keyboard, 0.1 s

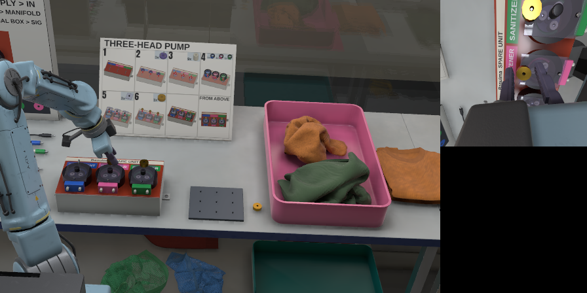R -237 1049 1312, 40 91 10, 26 -1 -97, 32. Camera 1177, 3 61 79, 100 -5 0

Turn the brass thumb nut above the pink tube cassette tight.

> a3 s2 k1 q9 j2
